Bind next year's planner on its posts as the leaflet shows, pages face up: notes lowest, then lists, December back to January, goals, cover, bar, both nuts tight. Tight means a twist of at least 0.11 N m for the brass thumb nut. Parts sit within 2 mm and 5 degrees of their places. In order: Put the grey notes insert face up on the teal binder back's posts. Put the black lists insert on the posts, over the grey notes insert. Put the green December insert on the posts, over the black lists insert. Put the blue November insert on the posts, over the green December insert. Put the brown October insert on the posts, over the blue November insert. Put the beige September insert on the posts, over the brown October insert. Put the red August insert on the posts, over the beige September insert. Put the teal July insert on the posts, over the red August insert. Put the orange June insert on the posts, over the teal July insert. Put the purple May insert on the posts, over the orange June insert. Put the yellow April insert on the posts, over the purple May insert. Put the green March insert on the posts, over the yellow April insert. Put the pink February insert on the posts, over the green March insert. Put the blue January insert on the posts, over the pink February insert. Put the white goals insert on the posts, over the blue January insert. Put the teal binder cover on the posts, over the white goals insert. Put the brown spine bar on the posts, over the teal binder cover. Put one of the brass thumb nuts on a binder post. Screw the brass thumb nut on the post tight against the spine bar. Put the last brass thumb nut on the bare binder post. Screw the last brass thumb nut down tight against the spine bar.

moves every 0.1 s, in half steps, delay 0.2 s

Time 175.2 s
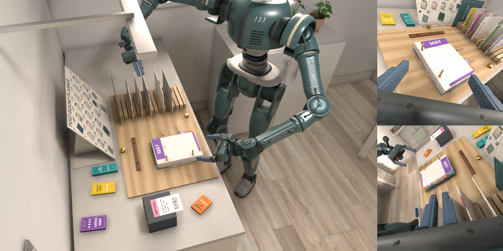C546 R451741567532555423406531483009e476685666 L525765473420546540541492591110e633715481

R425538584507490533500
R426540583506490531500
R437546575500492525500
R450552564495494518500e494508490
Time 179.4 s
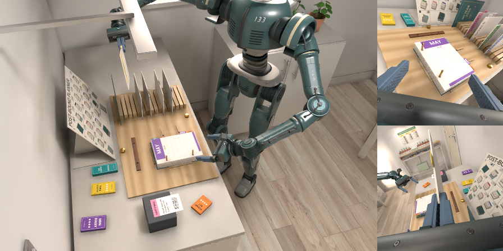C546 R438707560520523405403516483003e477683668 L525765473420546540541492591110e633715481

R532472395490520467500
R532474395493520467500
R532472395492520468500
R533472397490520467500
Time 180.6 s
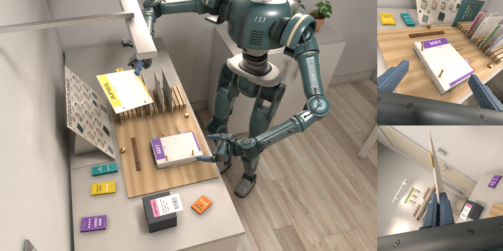C546 R461698504486503401434574512003e467696634 L525765473420546540541492591110e633715481

R552548480492516477500
R556558489492516477500
R559568500493516480500
R561578508493516480500
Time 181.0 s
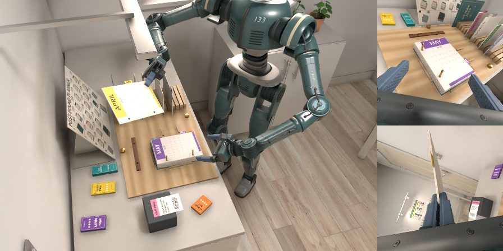C546 R472708499474501404449585515003e472713627 L525765473420546540541492591110e633715481

R562584515492516482500
R565588519493516483500
R564588521493516483500
R564588521493516483500
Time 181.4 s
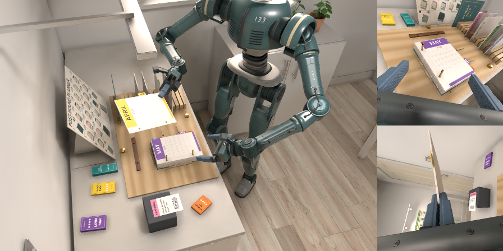C546 R485726502462501407464592516003e485732626 L525765473420546540541492591110e633715481

R564590521493514483500
R566590522494514481500
R566590522494516481500
R566590522493516483500
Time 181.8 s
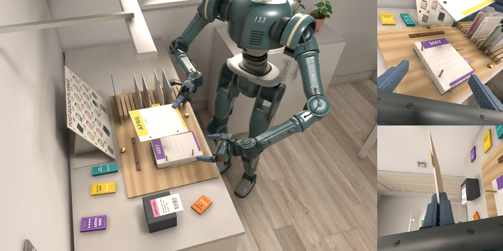C546 R500747508451503413480597515003e503746628 L525765473420546540541492591110e633715481

R564590521493514483500
R558586518495514484500
R544578510496510486500
R530566503496506491500
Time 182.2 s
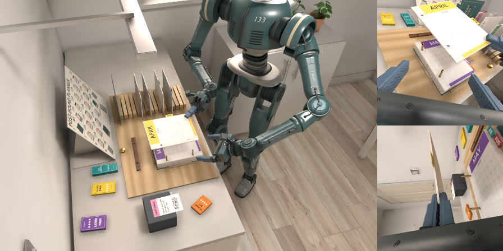C546 R511763511443506418492599512003e520754628 L525765473420546540541492591110e633715481

R514550496
R504532493
R498514495
hold
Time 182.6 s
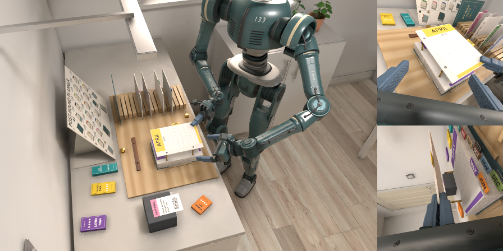C546 R515774511441507420497599511003e525755626 L525765473420546540541492591110e633715481

hold
R498500499500502500500
R497500501
R497502501
R499506502
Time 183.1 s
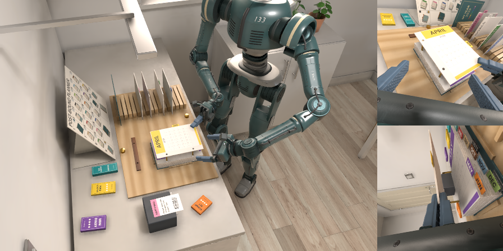C546 R515775510440507420497599511003e525755625 L525765473420546540541492591110e633715481

R500510500
R500510500
R500510500
R500512500
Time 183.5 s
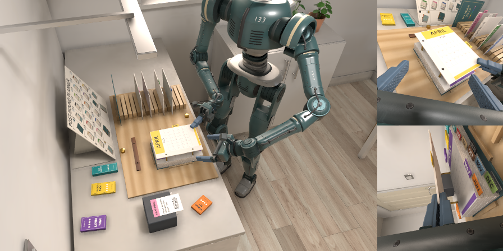C546 R515776511440507420497599511003e526755625 L525765473420546540541492591110e633715481

R500514500
hold
hold
hold
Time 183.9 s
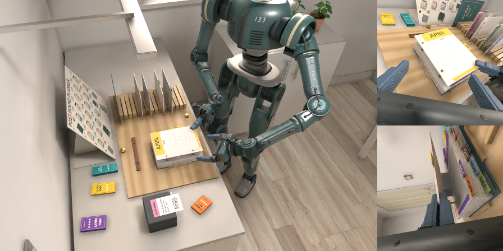C546 R515779511440507420497599511003e526755624 L525765473420546540541492591110e633715481

R498504499504500502500
R498506499508500502500e495498497
R499510497512500504500
R499514497514500503500
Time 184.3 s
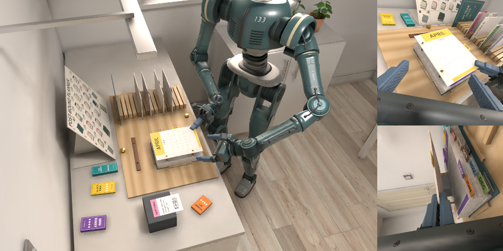C546 R515778511440507420497599512003e525755624 L525765473420546540541492591110e633715481

R499516497517500502500
R500508496512500502530
hold
hold
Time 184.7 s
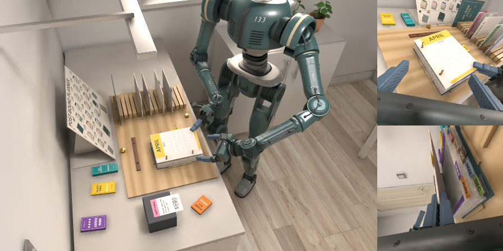C546 R515781510440513421495598521006e526755624 L525765473420546540541492591110e633715481

hold
R500500500
hold
hold
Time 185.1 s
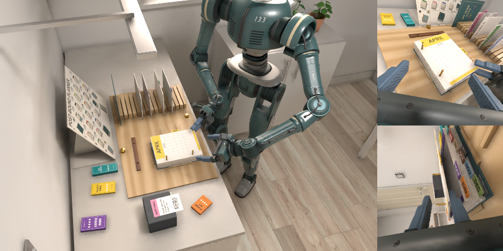C546 R515781510440514421494598521033e526755624 L525765473420546540541492591110e633715481

hold
Re493498496
Re480496491
Re471492487
R503500506
R515496522
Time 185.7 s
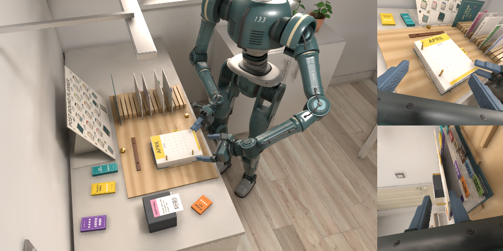C546 R515781510440513421494598521033e522754622 L525765473420546540541492591110e633715481

R531492539
R541490554
R538486548500498500500
R520476522499494502500
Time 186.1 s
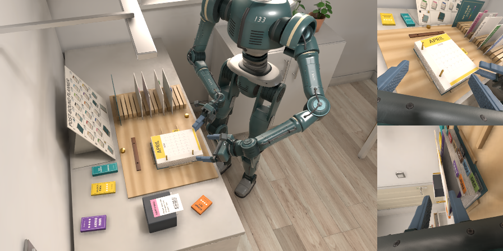C546 R519780516440514421494598521033e523755628 L525765473420546540541492591110e633715481

R501458494498486504500
R491432475497476505500
R486410467494468506477
R484398462493462508500e418468501
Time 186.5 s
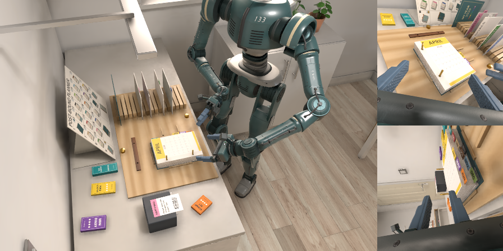C546 R522771518448512415490598520033e518753632 L525765473420546540541492591110e633715481

R484396462493462508500e411460493
R486394463493462508500e411452488
R488394464493460508500e413442485
R487394466493460510500e413434480
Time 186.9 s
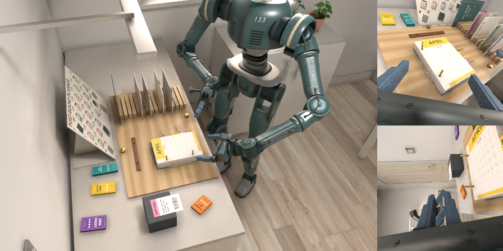C546 R519752512469506405482598512009e501745631 L525765473420546540541492591110e633715481

R485398469493462508500e416426479
R486406476495464509500e421418482
R483416486496466512500
R481430497500466513500
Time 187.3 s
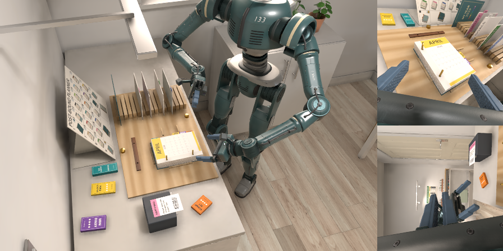C546 R517730505497501400474597501009e483730627 L525765473420546540541492591110e633715481

R478442506501468514500
R474454518500472516500
R472468530501474519500
R473482542504476522500
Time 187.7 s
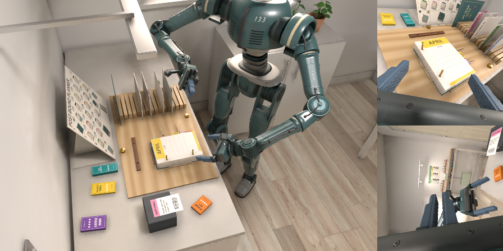C546 R513716505520501402465593494009e472712629 L525765473420546540541492591110e633715481

R470492552505480525500
R468506563505482528500
R465520574506484531500
R462534584505486532500
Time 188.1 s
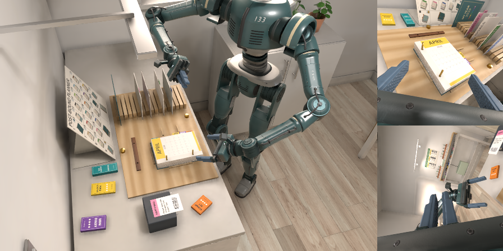C546 R506713514535508407451586489009e468699640 L525765473420546540541492591110e633715481

R459542592507488533500
R459546596509488534500
R458548598509490534500
R457550600508490536500
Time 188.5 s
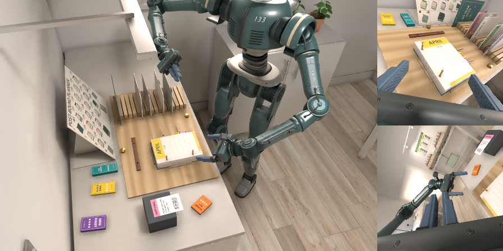C546 R498720532540521411433573487009e472693657 L525765473420546540541492591110e633715481

R457552600508490536500
R457550600509490534500
R457550600509490534500
R456550599509488534500
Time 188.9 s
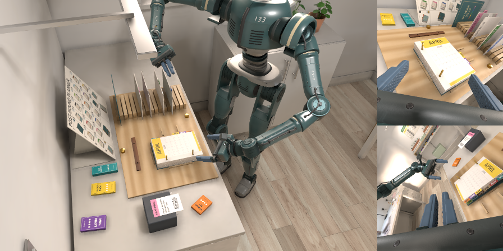C546 R489730553539537415417554486009e480685672 L525765473420546540541492591110e633715481

R455550601509488534500
R455550601508490536500
R455550601508490536500
R456548599509490534500
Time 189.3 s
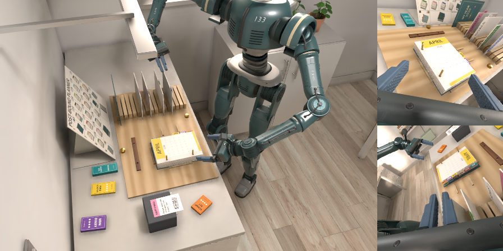C546 R480740575534551421407533481009e487676681 L525765473420546540541492591110e633715481

R454548598507490533500e530482525
R456550594505490532500
R462552582502492526500
R477554560497496514500
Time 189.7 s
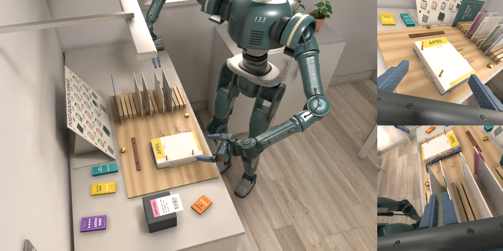C546 R470751595525562425403510476009e493671686 L525765473420546540541492591110e633715481

R485548535493498505500
R492526514
R498508504
hold
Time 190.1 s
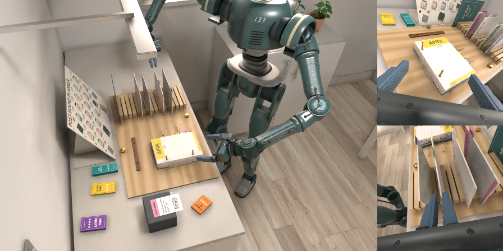C546 R465761607521562424404500473009e492674685 L525765473420546540541492591110e634715481

hold
R504504493
R506510485
R507520474
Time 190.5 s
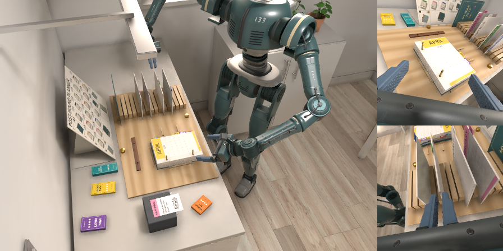C546 R465761607521562424404500473009e492674685 L525765473420546540541492591110e633715481

R507524470
R508524473
R506518481
R503510490
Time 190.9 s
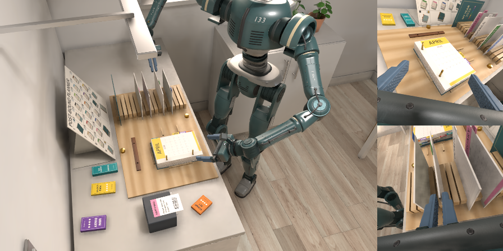C546 R467765601521562424404500473009e488677682 L525765473420546540541492591110e633715481

hold
hold
R500498500500500500491
hold
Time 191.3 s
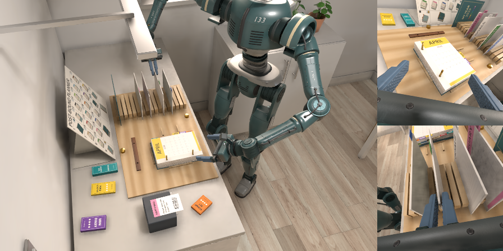C546 R468767599521562424404500473009e487678682 L525765473420546540541492591110e633715481

hold
hold
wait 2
R502486496498500499500
R502466492495500497500
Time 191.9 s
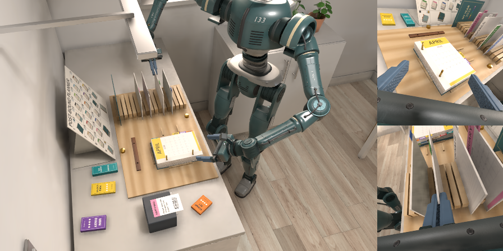C546 R467767599521562425404500473003e488678682 L525765473420546540541492591110e633715481

R504434484490500497500
R505406478486500497500
R506390476484500496500
R507386474484500496500
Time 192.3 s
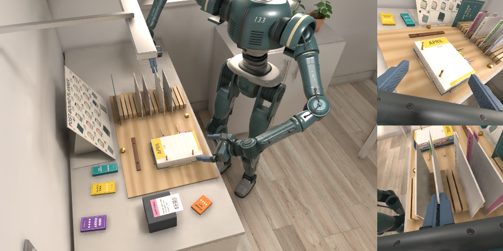C546 R468757597522558422404500473003e491674685 L525765473420546540541492591110e633715481

R507384474482500495500
R507384474482500495500
R505388471483502493500
R504396463484502491500
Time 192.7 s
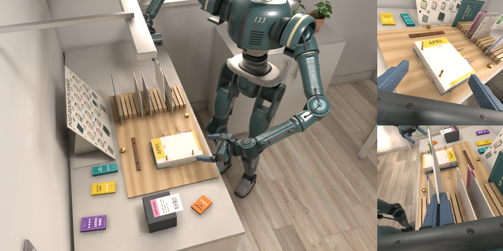C546 R469733592523548416404500473003e498668689 L525765473420546540541492591110e633715481

R503410449485504490500
R501426435485506485500
R497446417487508477500
R493462403489510474500
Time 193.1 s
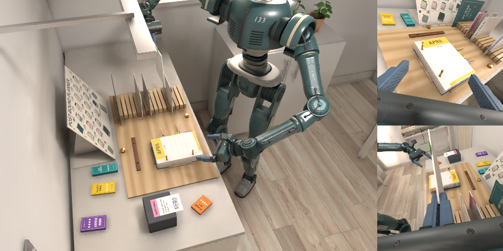C546 R470713583524538411403504475003e498668689 L525765473420546540541492591110e633715481

R492474393491512470500
R492480389491514470500
R491482386492514468500
R490480383490514467500
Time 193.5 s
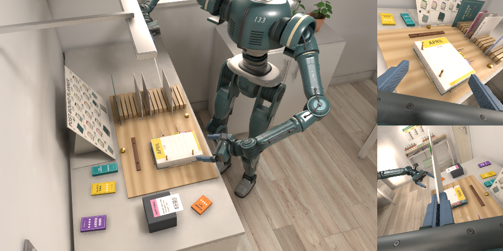C546 R469704559524525406405524482003e485677679 L525765473420546540541492591110e634715481

R489480382490514467500e444548418
R489482385491514470500
R490482388491514470500
R491488391492514468500
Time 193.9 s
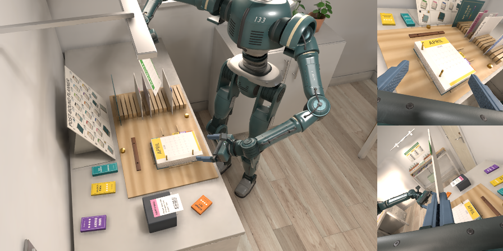C546 R468701538520516403410543488003e474687662 L525765473420546540541492591110e633715481

R496494398492516468500
R500500407493516471500
R507508420492516473500
R512518431492518473500
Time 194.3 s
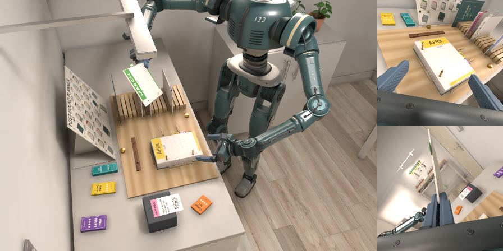C546 R467698516513507401421562494003e468693643 L525765473420546540541492591110e633715481

R517530443492518473500
R523536453494518474500
R530544466495520475500
R537552477494520477500
